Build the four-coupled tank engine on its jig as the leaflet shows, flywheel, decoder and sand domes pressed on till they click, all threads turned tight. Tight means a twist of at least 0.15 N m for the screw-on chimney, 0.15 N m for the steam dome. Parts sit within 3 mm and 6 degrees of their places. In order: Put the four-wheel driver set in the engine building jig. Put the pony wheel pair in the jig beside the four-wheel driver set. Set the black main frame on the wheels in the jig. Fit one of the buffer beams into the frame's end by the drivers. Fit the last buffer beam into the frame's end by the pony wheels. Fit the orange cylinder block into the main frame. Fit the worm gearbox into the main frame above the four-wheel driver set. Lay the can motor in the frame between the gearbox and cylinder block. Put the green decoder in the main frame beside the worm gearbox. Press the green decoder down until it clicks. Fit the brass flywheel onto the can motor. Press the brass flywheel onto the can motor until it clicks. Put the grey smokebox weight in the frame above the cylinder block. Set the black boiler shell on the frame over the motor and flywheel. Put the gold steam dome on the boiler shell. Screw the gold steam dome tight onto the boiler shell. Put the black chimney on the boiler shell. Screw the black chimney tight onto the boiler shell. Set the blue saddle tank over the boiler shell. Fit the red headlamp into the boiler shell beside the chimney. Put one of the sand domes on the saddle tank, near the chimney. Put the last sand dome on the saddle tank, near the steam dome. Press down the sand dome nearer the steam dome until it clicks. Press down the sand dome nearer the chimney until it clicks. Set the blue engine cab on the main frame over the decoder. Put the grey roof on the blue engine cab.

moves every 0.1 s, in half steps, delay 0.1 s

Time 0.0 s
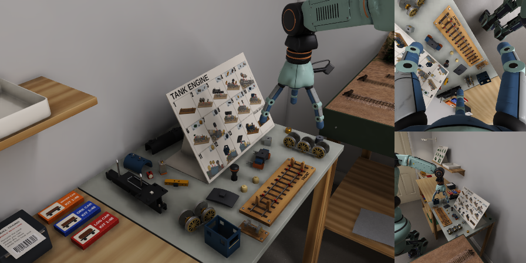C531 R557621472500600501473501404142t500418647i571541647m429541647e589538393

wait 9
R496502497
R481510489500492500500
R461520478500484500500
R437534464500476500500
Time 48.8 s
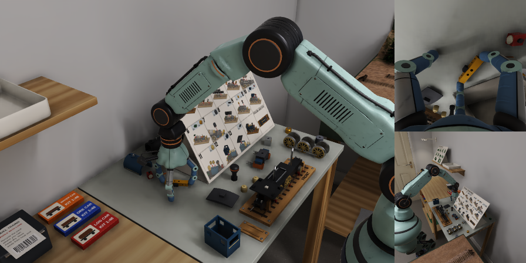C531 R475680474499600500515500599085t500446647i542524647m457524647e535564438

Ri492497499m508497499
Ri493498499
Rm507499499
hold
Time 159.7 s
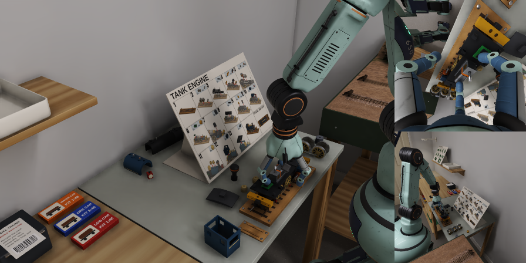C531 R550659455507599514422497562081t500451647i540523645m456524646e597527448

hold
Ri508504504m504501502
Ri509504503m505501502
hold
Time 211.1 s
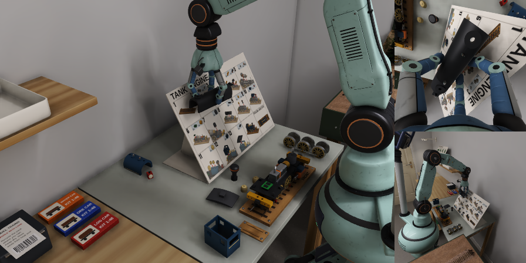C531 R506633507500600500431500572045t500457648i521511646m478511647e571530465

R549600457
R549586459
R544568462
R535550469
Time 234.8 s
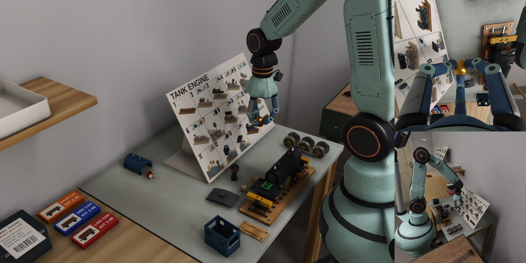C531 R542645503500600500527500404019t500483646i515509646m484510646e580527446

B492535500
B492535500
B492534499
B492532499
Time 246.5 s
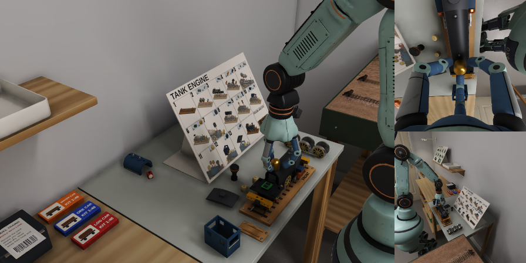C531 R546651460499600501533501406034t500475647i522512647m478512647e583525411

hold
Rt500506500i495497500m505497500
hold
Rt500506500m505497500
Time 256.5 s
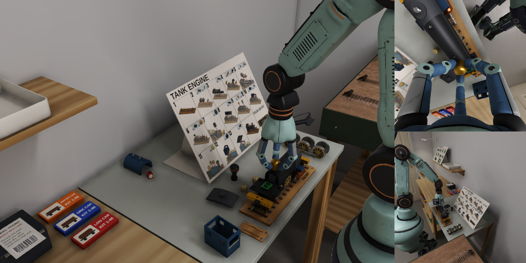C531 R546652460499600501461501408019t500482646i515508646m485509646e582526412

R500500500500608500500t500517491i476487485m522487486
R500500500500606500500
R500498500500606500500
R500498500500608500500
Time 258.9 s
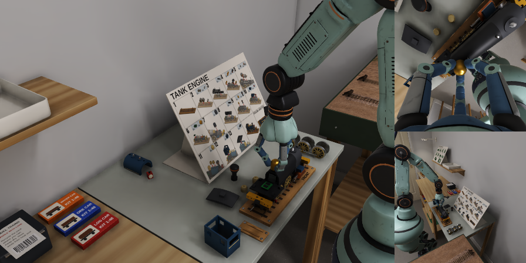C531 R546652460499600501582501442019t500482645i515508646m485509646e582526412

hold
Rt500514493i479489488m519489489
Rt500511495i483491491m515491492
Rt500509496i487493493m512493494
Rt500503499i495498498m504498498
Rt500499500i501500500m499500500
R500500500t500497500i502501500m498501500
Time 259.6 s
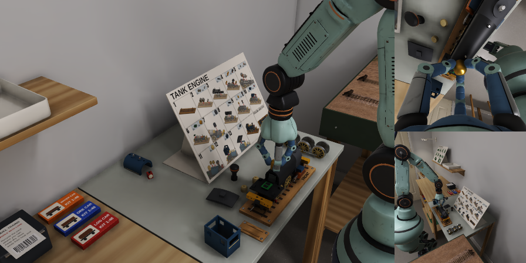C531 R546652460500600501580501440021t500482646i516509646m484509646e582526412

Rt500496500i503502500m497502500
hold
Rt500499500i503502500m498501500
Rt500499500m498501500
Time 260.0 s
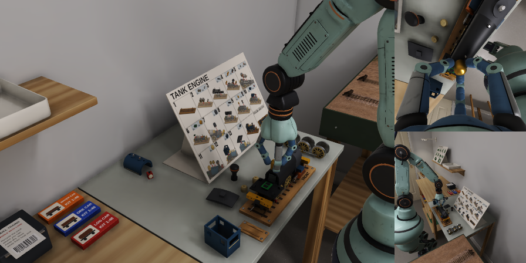C531 R546652460500600501580501440029t500478646i519511647m481511646e582526412

Rt500498500i502501500m498501500
hold
R500500500500494500500i501501500
R500498500500456500500
R500498500500416500500
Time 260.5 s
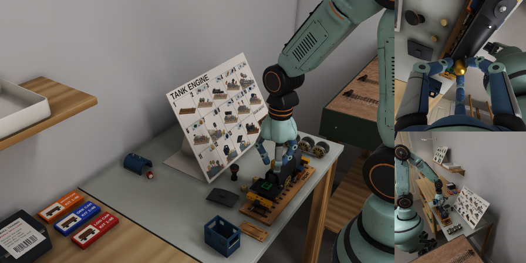C531 R546652460500600501591501459033t500476646i521512647m479512646e582526412

R500498500500398500500
R500500500500394500500
R500500500500394500500
R500498500500394500500
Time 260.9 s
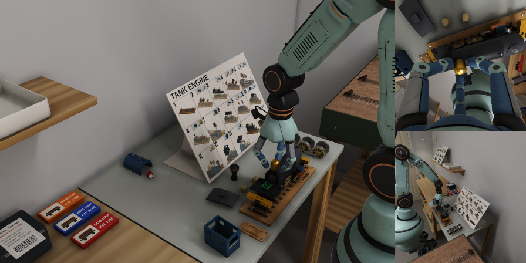C531 R546652460499600501593500537033t500476646i521512647m479512646e582526412

R500498500500394500500
R500500500500394500500
R500500500500396500500
R500500500500396500500
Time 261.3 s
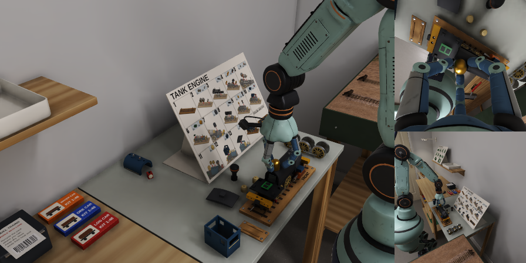C531 R546652460499600501547499588033t500476646i521512647m479512646e582525411

R500500500500394498500
R500500500500394498500
R500500500500394500500
R500500500500394500500
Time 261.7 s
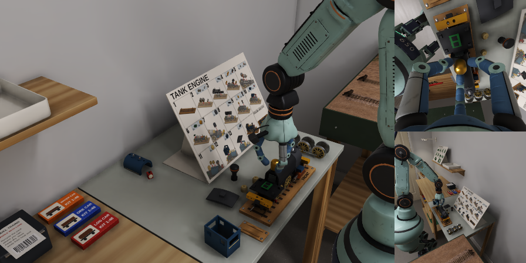C531 R546652459499600501470499595033t500476646i521512647m479512646e582525411

R500500500500394500500
R500500500500394500500
R500500500500394500500
R500500500500394498500
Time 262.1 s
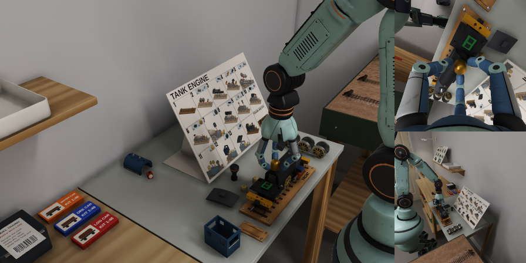C531 R546652459499600501411498545033t500476646i521512647m479512646e583525411

R500500500500394498500
R500500500500400500500
R500500500500440500500
R500500500500480500500
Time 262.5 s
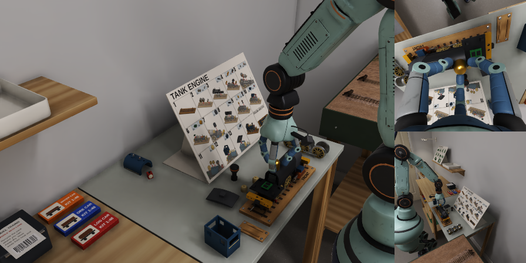C531 R546652459499600501402499481033t500476646i521512647m479512646e582525411

hold
hold
Rt500504500i496497500m504498500
hold
Ri496497500m504498500
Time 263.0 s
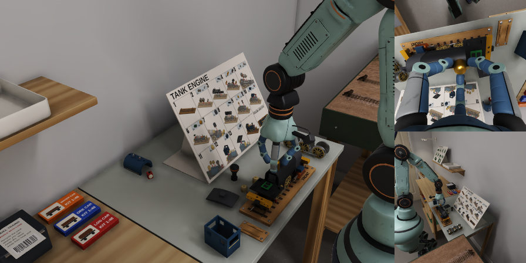C531 R546652459499600501402499479029t500478646i520511647m481511646e582525411

Rt500504500i495498500m504498500
Ri495498500m504498500
Rt500504501i499500500m499500500
Rt500505498i491495496m508495496
Rt500512494i482490489m517490490
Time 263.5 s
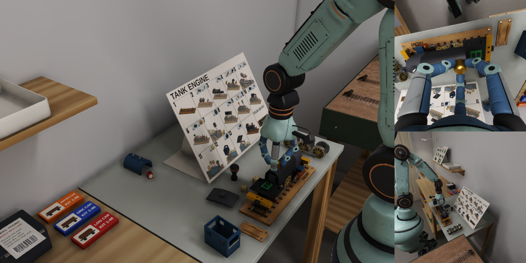C531 R546652459499600501402499479022t500482647i516509647m483510647e583525411

R500502500500506500500t500518489i475486483m524486484
R500500500500544500500t500517490i476486484m523487485
R500500500500584500500i477487485
R500500500500602500500
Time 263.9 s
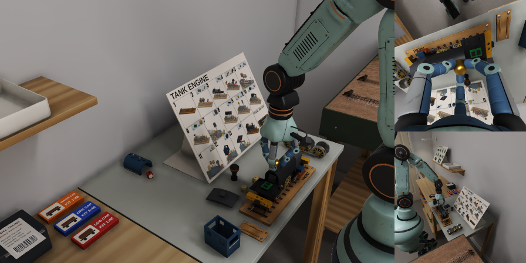C531 R546652459499600501401499511019t500483645i515508646m485509646e582526411

R500498500500606500500
R500498500500606500500
R500500500500606500500
R502500500500606500500
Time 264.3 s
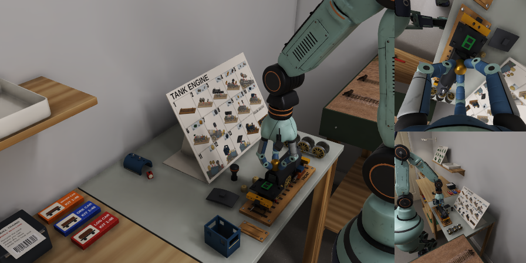C531 R546652459500600501438499579019t500483645i515508646m485509646e582526412

R502498500500608502500
R500498500500604502500
R500500500500606500500
R500500500500606500500
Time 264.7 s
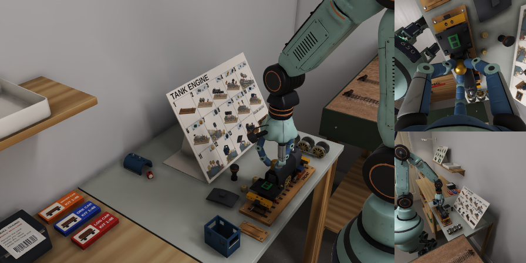C531 R546652460499600501514499599019t500483645i515508646m485509645e582526412

R500498500500608500500i476489485m521486487
R500500500500608500500
R500500500500606500500
R500498500500606500500
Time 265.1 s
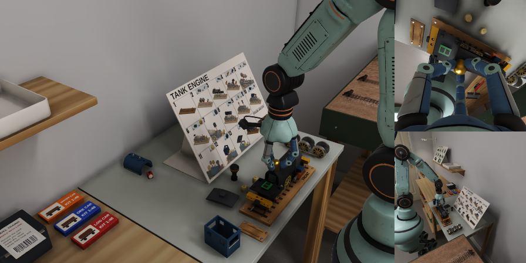C531 R546652460500600501586500550019t500483645i516507646m486510646e582526412

R500500500500604502500
R500500500500500500500
Ri474492485m517484487
hold
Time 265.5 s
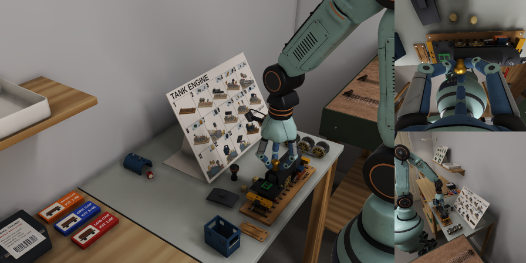C531 R546652460500600501591500542019t500482645i515508646m485509646e582526412

Ri476489485m520486486
hold
hold
R500500500500508500500
R500500500500518500500
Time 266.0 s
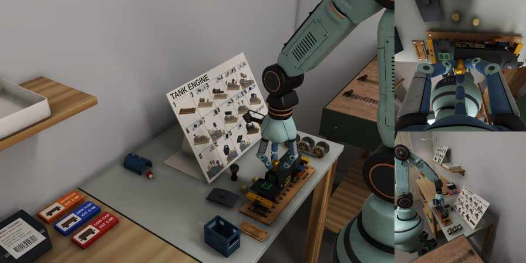C531 R546652460500600501593500538019t500482645i515508646m485509646e582526412

R500500500500524500500
R500500500500526500500
R500500500500526500500
R500500500500528500500i474491485m518484487
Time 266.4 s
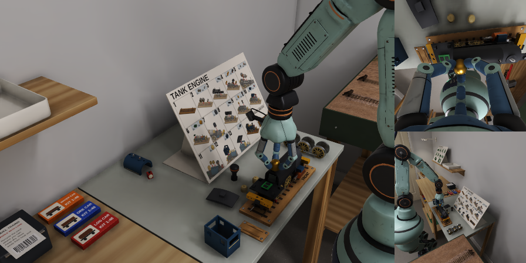C531 R546652459500600501597500522019t500482645i517506646m487511645e582526412

R500500500500524500500
R500500500500516500500i473493485m517482487
R500500502500510500500
R500500502500510500500
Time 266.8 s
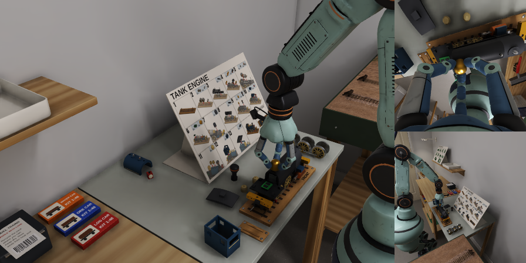C531 R546652459500600501600500509019t500482645i517506646m487511645e582526412

R500500500500510500500
R500500500500510500500i472494484m516481487
R500500502500510500500
R500500502500510500500
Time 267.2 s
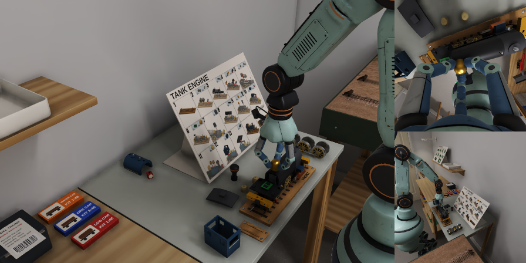C531 R546652459500600501600500503019t500482645i517506646m487511645e582526412

R500500500500510500500i472495484m515480487
R500500500500500500500
hold
hold
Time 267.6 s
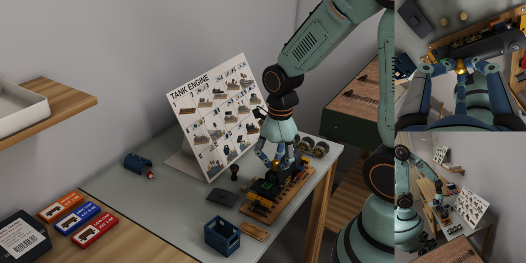C531 R546652459500600501600500503019t500482645i516507646m487510645e582526412

hold
Rt501517491i471496484m515479487
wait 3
Rt501517491m514478487
hold
Rt501511495i481495491m512487492
Rt500503499i495499499m503497499
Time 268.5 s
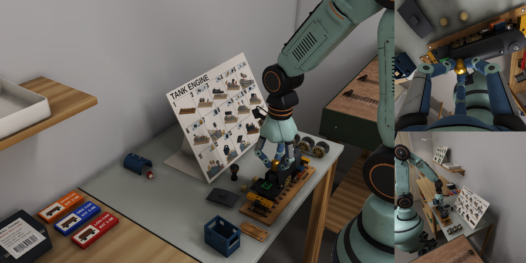C531 R546652459500600501600500503020t500482646i517507646m487511646e582526412

Rt500499500i501501500m499501500
Rt500497500i502502500m497501500
Rt500496499i503502499m496501499
Rm497501500
Rt500499500i502502500m497501500
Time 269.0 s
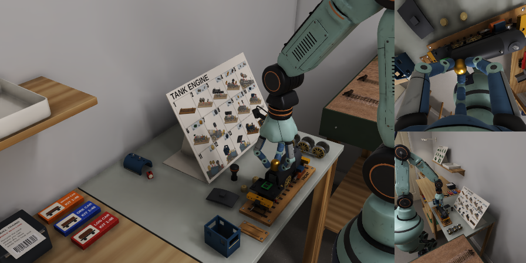C531 R546652459500600501600500502028t500478645i520509646m483512645e582526412

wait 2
Ri501502500
R500494500
R500474500i502502501
R500460500500498500500
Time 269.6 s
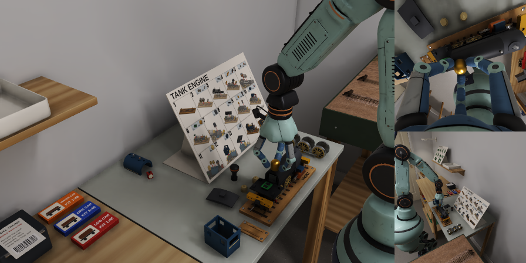C531 R546650459500600501600500502030t500478646i521510646m481513646e584525410

R498464502500492500500t500499501i500501501m498500501
R493476507500482500500t500498501
R479484517500462500500i499501500m498499501
R468492526498444500500
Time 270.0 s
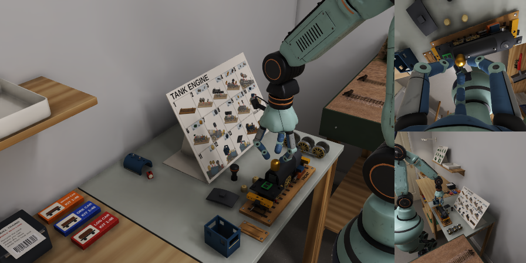C531 R545644461500600501599500513032t500477646i522511647m480513646e585525408

R459502532498432500500t500499500
R452512537500426500500
R454526538500424500500
R458536538500426502500
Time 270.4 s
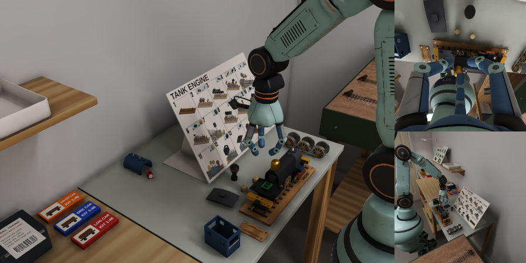C531 R535645468500600500580499560033t500476646i521512647m479512647e577527417

R457542542500424502500
R457542544502424502500
R459544544502426502500
R464542539500430502500
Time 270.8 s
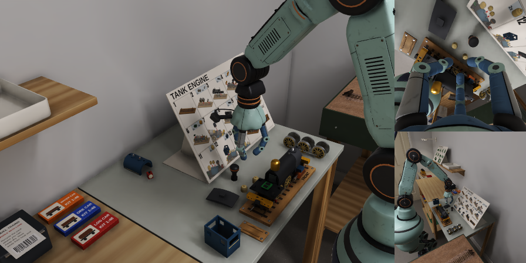C531 R525655478500600501527500596033t500476646i521512647m479512647e566533429

R473538532500438500500
R483534522502452500500
R490530511502470502500
R495524503500486502500
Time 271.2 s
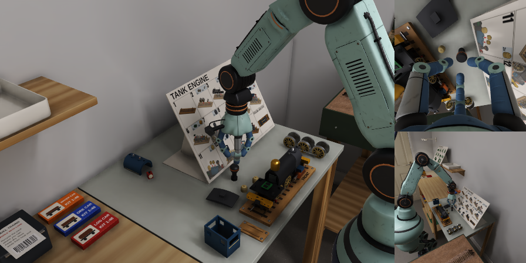C531 R521662483500600501493499600033t500476646i521512647m479512647e559538436

R500512502500496500500
R500502500
hold
hold
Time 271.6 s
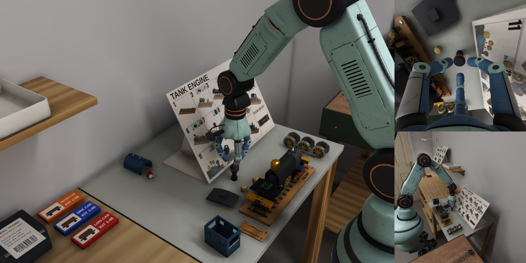C531 R520665484500600501489499599033t500476646i521512647m479512647e559539437

R502516500t500498500i502501500m498501500
R502534500498498500500
R502536500i501501500
R500528500
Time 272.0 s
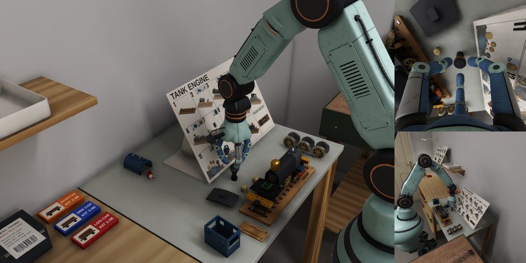C531 R521669484500600500488500599036t500474646i523513647m478513647e556541439

R500514498
R500504498
hold
hold
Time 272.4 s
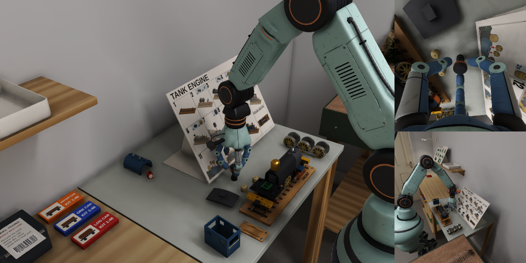C531 R521672483500600500488500599036t500474646i523513647m477513647e555542440

Rt500505500i495497500m505497500
hold
Rt500505500i495497500m505497500
Rt500505500i495497500m505497500
Rt500505500i495497500m505497500
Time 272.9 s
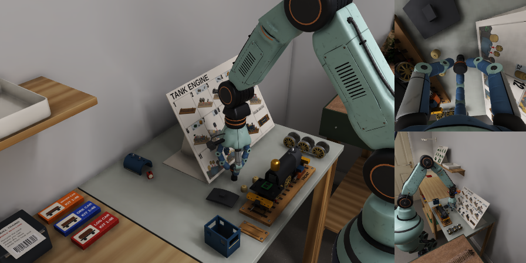C531 R521672483500600500488500599025t500480647i518510648m482510648e555542440

Rt500502499i496498498m504498498
Rt500505497i491495495m509495495
Rt500510495i486492492m514492492
Rt500511495i486492492m514492492
hold
Ri486493493
Rm513493493
hold
R500492500500498500500
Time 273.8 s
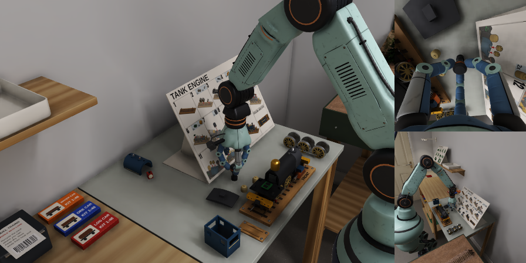C531 R521672483500600500488500599022t500480646i516509646m483509646e555542440

R500480500500492500500
R504470501500478502500
R512466502500458500500
R518464501502442500500
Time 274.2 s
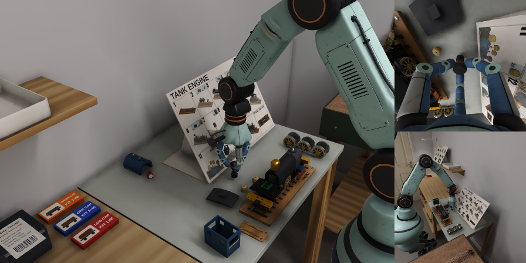C531 R521667483499600500476500597022t500480646i516509646m483509646e559539438

R522460501502432500500
R528458502500428500500
R532460503500426500500
R534462503500426500500
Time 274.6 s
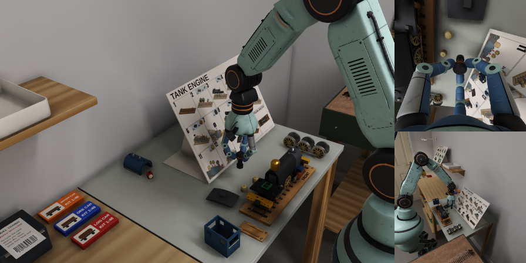C531 R527659484499600501432499573022t500480646i516509646m483509646e565534433

R536462501500426498500
R538464502500426498500
R540464502500426500500
R538466502502428500500
